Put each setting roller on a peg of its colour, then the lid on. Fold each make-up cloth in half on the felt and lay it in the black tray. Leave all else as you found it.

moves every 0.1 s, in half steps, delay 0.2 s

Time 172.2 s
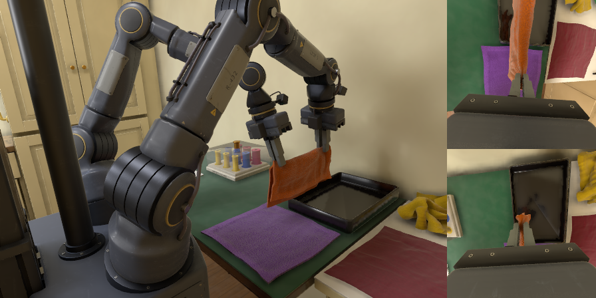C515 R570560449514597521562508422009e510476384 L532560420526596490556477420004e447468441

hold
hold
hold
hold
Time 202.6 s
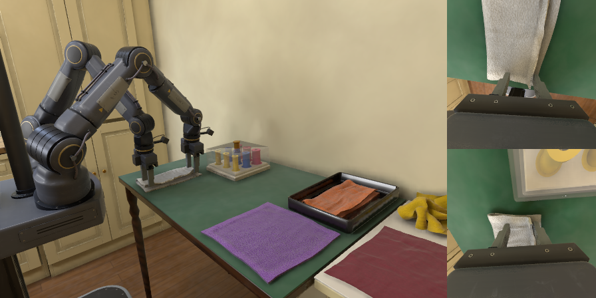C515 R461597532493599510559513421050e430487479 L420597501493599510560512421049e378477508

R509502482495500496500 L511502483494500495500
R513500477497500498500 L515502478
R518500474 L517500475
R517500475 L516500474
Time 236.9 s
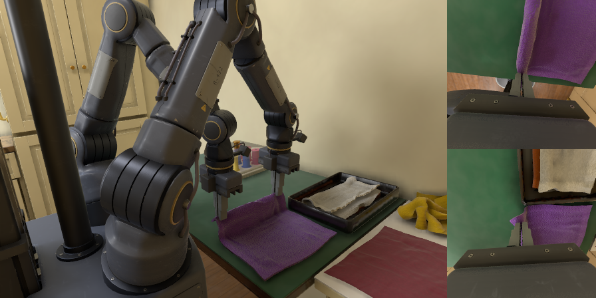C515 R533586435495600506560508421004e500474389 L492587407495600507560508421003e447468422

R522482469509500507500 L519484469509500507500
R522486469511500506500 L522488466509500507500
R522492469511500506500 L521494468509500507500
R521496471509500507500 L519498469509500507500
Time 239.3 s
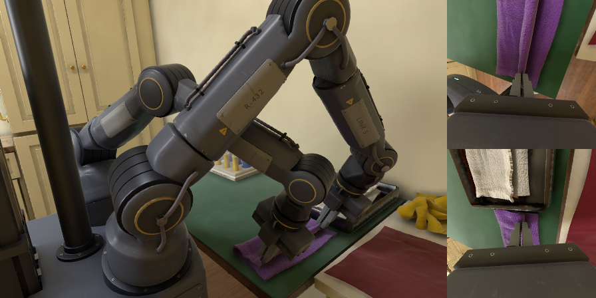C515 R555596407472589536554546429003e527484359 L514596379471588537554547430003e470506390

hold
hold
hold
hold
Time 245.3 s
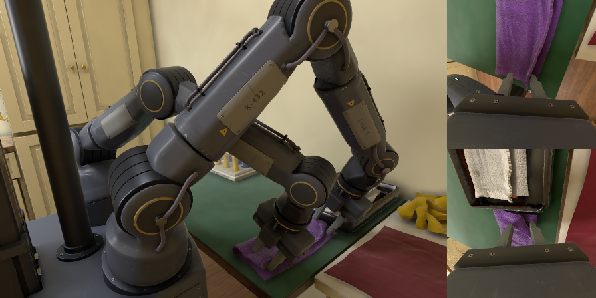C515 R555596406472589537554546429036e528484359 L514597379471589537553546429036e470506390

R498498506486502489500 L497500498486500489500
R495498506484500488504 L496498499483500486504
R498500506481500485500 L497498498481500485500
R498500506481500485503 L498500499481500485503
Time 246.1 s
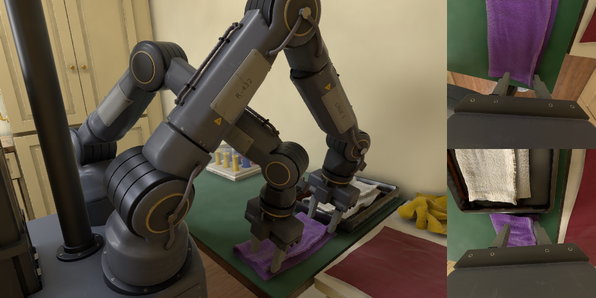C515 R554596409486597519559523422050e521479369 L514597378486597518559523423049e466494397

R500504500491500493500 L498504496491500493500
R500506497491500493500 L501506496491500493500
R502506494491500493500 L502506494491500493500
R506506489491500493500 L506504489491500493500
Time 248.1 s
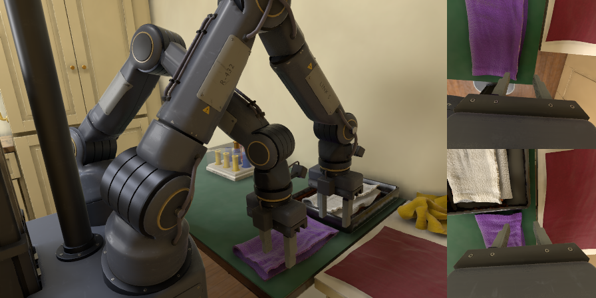C515 R559590402506600505560500420050e511473373 L519590372506600505560500420049e464485407

R455498553505500494500e469494532 L459498562504500495500
R458498549504500495500e473496527 L462500557504500495500
R467500538502500497500 L469500545504500495500
R473504530504500495500 L474502536504500495500
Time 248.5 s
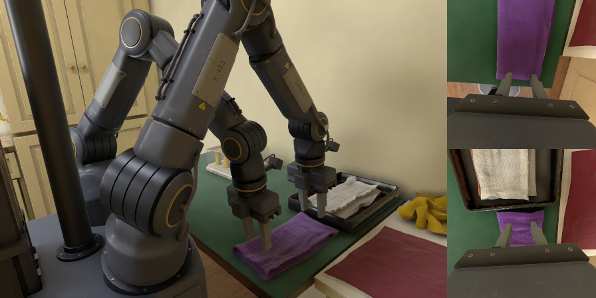C515 R550590414510599508560500420040e504471380 L510590385510599507560500420040e458478413

R480512522 L482510526
R483518515501500498497 L486520517503500500497
R492518507500500500497 L494520508
R497514500 L499514502500500500500
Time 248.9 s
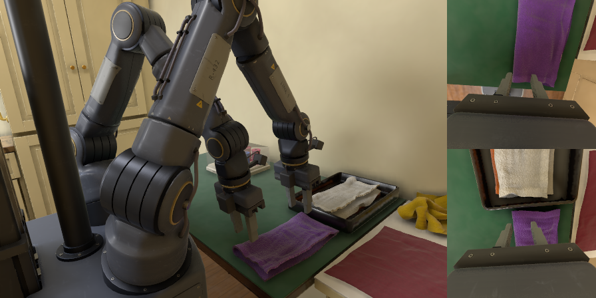C515 R544591420513599509560500420040e500471384 L505591393513599509560499420040e454474414

R498508499500500500497 L498506499498500499497
hold
hold
R497496500500500500497
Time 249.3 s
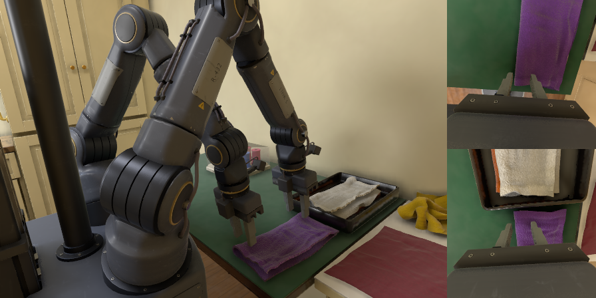C515 R543595421513599509560500420040e501473386 L505595394513599509560500420037e455475413

R499498502500500500497
hold
R498498499
hold
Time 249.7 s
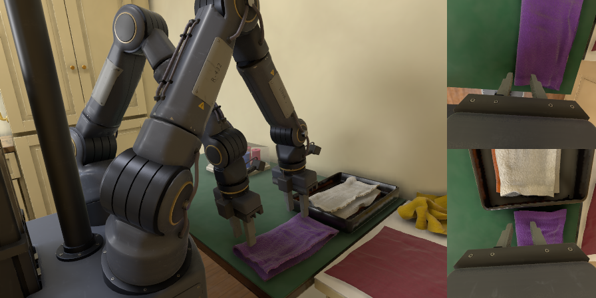C515 R543594421513599510560500420037e501473386 L505594394513599509560500420037e455475413

hold
hold
R496502502 L499504502
R495508503 L498508503
R495514503 L498514503
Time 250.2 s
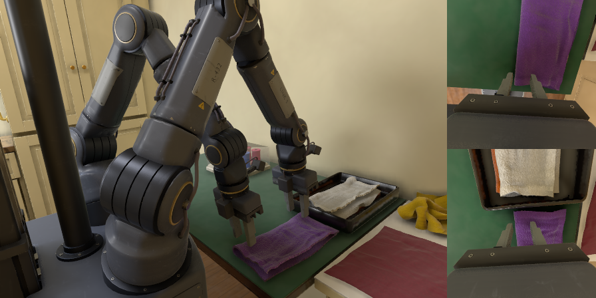C515 R543594421513599509560500420037e501473386 L505594394513599509560500420037e455475413

R496516502 L498516503502500501500
R496514499 L499516502
R496510499 L499510502
R497504500 L497504500
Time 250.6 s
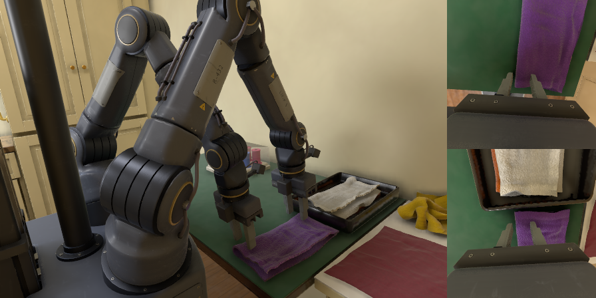C515 R543597422513599509560500420037e502474388 L505597394512599510560500420037e457477413

hold
hold
hold
R500500500 L498502499
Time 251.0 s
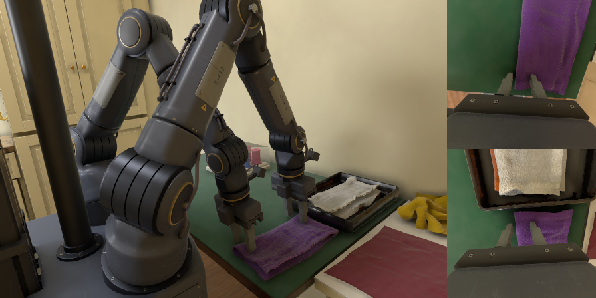C515 R543599422513599509560500420037e503475389 L505599394512599510560501420037e457478412

R500506500 L498506499
R499508502 L499510502
R497506500 L499508502
R497504500 L499506502
R497504500
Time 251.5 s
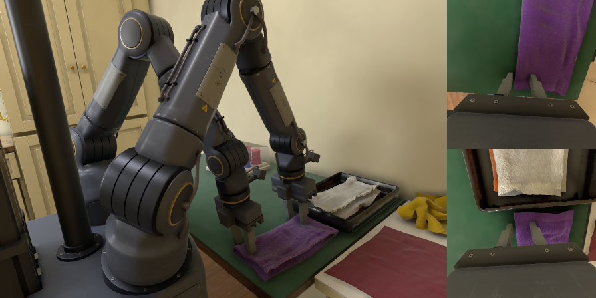C515 R543600422513599509560500420037e504476389 L505600394512599510560501420037e458478411

R499504502 L499504502
hold
R497502500502500501496 L499502502500498500496
L499504502
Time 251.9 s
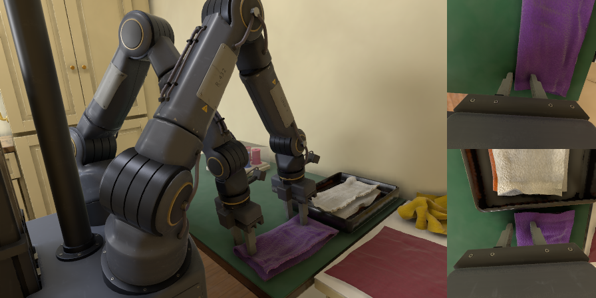C515 R543601422513599509560500420037e504476390 L505601394512599510560500420037e459479411

R499502502500500500493 L499504502500500500493
L498504503500500500495
R497502500500500500494
hold
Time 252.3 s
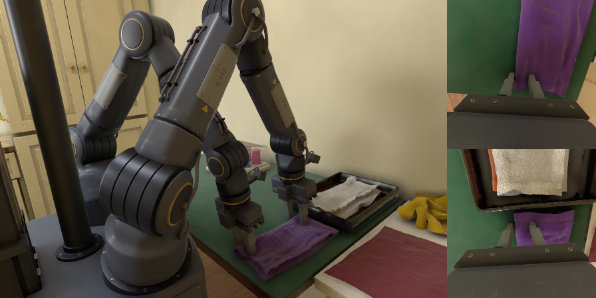C515 R543601422513599509560499420031e504476390 L505601394513599509560499420028e459479411

R496504502502500501497
hold
R496502502502500501497 L496504505502500501495
hold
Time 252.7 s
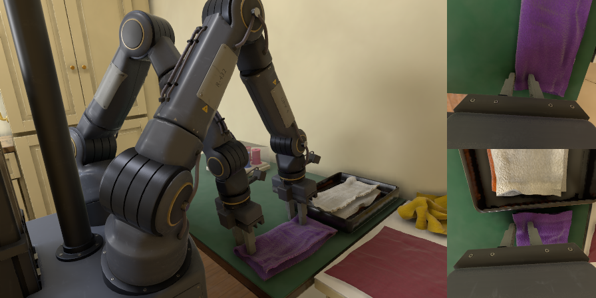C515 R543601421513599509560500420027e504476390 L505601394513599509560499420028e459479412

hold
hold
R495502503500500500495 L496506505502500501495
hold
L495504503
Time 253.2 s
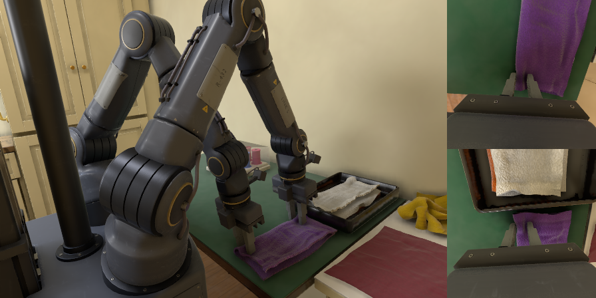C515 R543601421513599509560500420024e504476390 L505601394513599508560499420023e459479412

hold
R496502502502500501495 L495504503503500502495
hold
hold
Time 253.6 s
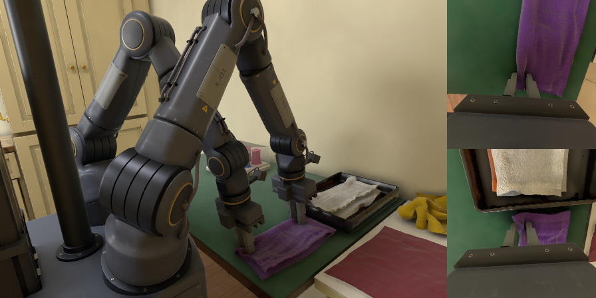C515 R543601422513599509560499420020e504476390 L505601394513599508560499420019e459479412

R496504502
R496504502502500501495 L496506505502500501495
R496502502
L495504503
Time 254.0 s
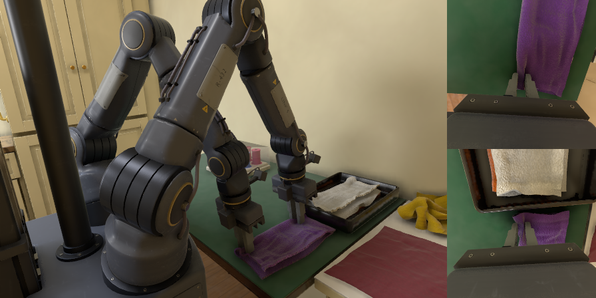C515 R543601422513599509560500420015e504476390 L505601394512599509560500420015e459479412

hold
R496504502500498500496 L496506505500498500497
R496502502500498500504 L496504505500498500497
R496502502500500500500
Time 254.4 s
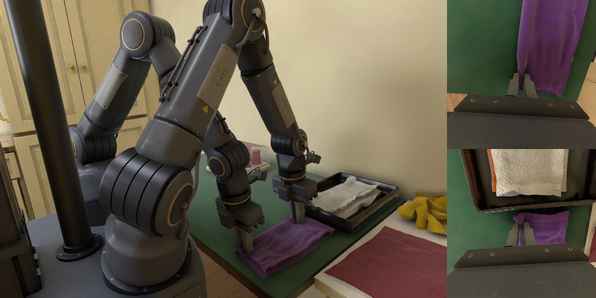C515 R543601422512599509560500420011e504476390 L505601394512599509560500420010e459479412

hold
R496504502500500500504 L496506502503500500497
hold
L497504500
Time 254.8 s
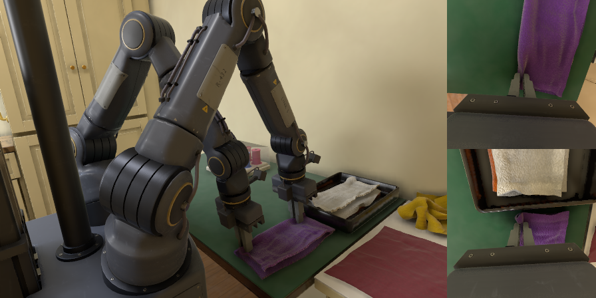C515 R543601422512599509560500420007e504476390 L505601394512599509561500420007e459479412

hold
R497502500
R497502500503500500504
hold
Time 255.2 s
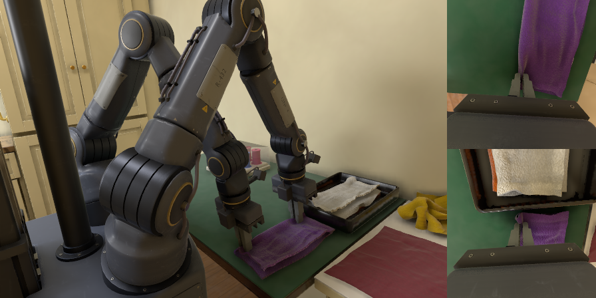C515 R543601422513599509560500420006e504476390 L505601395512599510561500420005e459479411

R497504500500500500500 L497504500
hold
R497502500
hold
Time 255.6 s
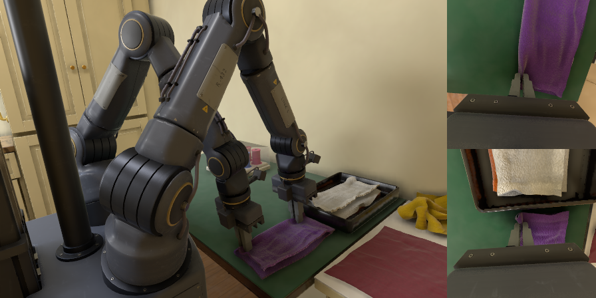C515 R543601422513599510560500420005e504476389 L505601395512599510561500420005e459479411

hold
R497498500 L497498500
R497492500 L498492499
R497486498 L498486496
R498478496 L498478496
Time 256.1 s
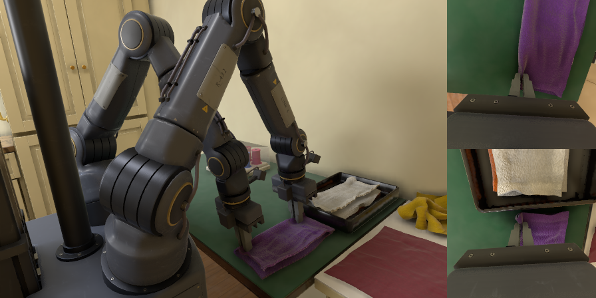C515 R543600422513599509560500420005e504476389 L505601395512599510561500420004e458479411

R499470494 L499470494
R502462494 L499464494
R501458493 L501458493499502502500
R503456493 L503454493
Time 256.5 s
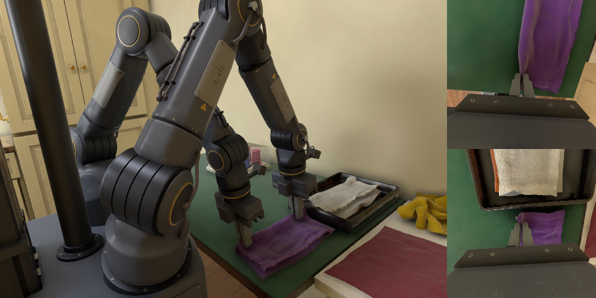C515 R543596421512599510560500420005e502474387 L505596394512599510561500420004e456477412

R505456491503500500500 L505454491497500498500
R507454488 L506456487495500496500
R507454485504500501500 L509454482492502494500
R510454485506500499500 L512454482489502491500
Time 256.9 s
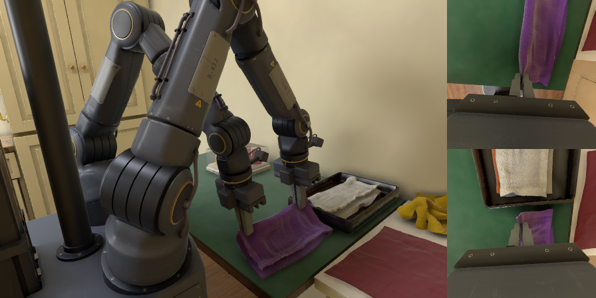C515 R544587419512599510560501420005e499469381 L506587392512599509560499420004e453473416

R511454483506500499500 L512454482487502490500
R509454482506498499500 L512454482487502490500
R511452483506498499500 L515452481487504490500
R511454486506500499500 L515454484487504490500
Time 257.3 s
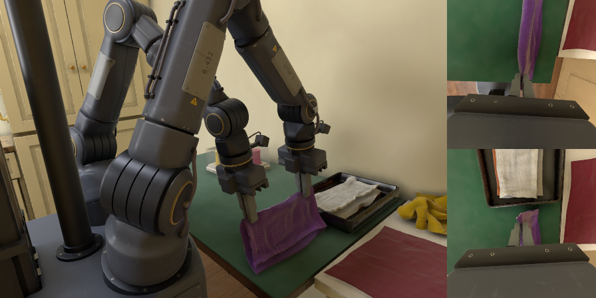C515 R547578416512598514560504420005e497465371 L509578388518598502559491420004e448469420

R516452490504500501500 L517452488489502494500
R521450493 L519450492
R524450499 L522448497497500498500
R525450504 L526450503
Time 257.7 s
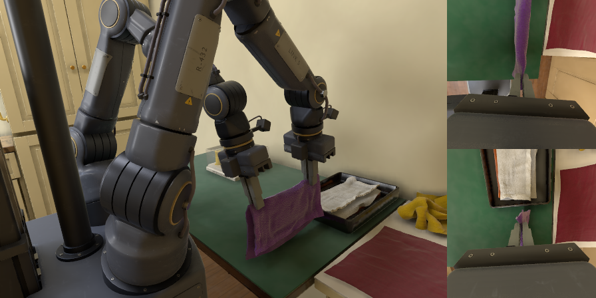C515 R550568413512598518561507421005e495463362 L512568385524597493556481420004e445467424

R528452510501500498500 L529454508
R534458515 L534458515
R539468518 L539468521
R544476525503500500500 L546476526497500498500
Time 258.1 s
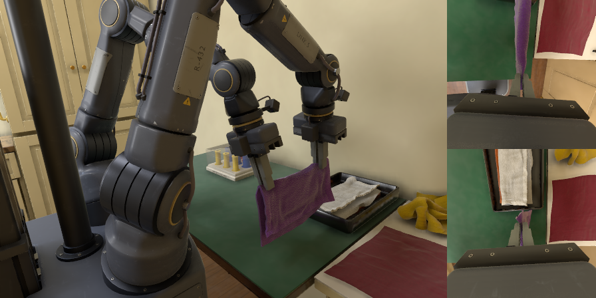C515 R556558413512598518561507421005e495462360 L518558385524597492556479420004e444466427

R548486530507500498500 L548486530494500495500
R551490536508498496500 L551492533493502492500
R551494538508498496500 L551496536493502492500
R551496538507498498500 L553498537493502492500
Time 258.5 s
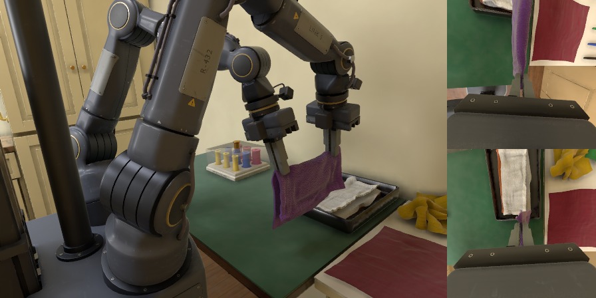C515 R565553418513597520561508421005e499464364 L528553390525596490556477420004e448468430

R551498536507500498500 L551498536495500493500
R551498536508500496500 L553496537495500493500
R551498536508498496500 L551496536494502495500
R550496537507498498500 L551496536494502495500
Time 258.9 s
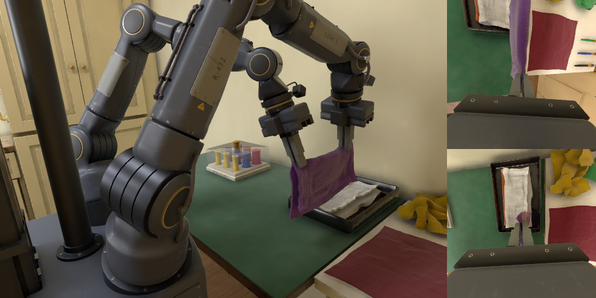C515 R576552426514596525562511423005e506470371 L539553398530594486554471421004e453471435

R548496536507500498500 L549498534495502493500
R547498535510500497500e532536528 L548498536493502492500
R543498529510498497500 L543498532493500492500
R537498527507498498500 L538500526494500495500
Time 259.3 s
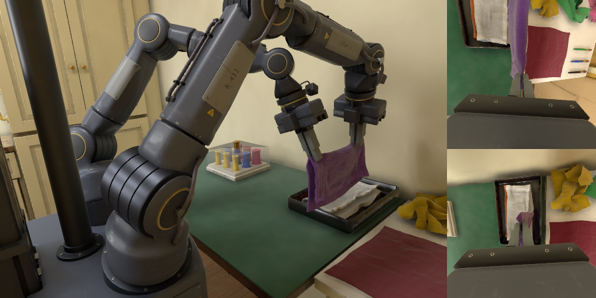C515 R589552434515594530563514424005e515478378 L552552406533592481551466421004e460477440

R534498525 L534500522
R531502522 L531502522
R531504522 L531502522
R532504521 L533504523
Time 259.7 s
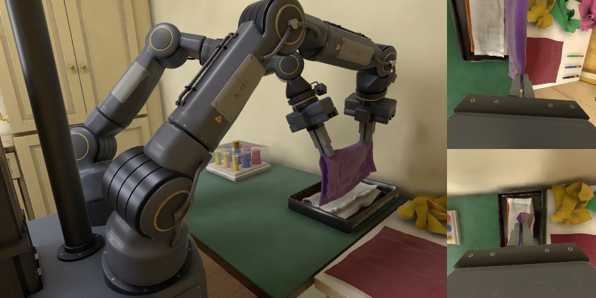C515 R596552439516593534564517425005e520483381 L560553411535591478550462423004e464481443

R532504521 L533506523
R532506521 L532506521
R531508519 L529508518
R528508517 L526508516500500497500
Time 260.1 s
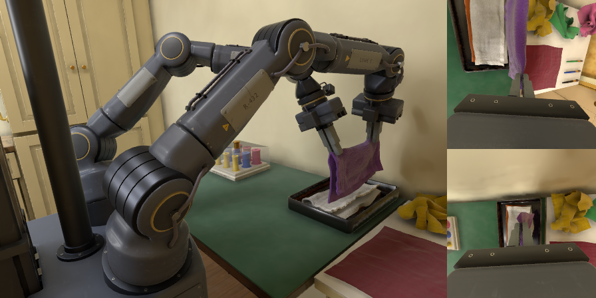C515 R604553444516593534564517425005e526492385 L567554416535591478550462423004e470487443

R518512512 L518512512
R511518509 L513516510
R503520505 L506522505
R500520503 L502520501
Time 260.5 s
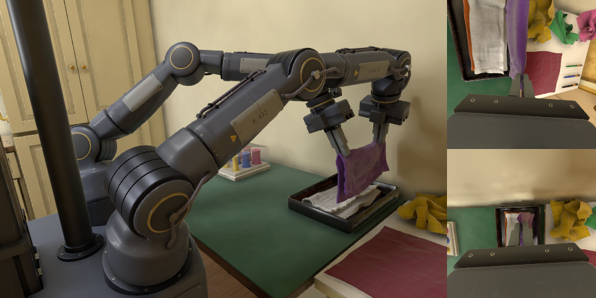C515 R610556447516593534564517425005e532504389 L573556419536591478550461423004e474493443

R497514500 L497514500
R496508499 L496508502
L497504500
hold
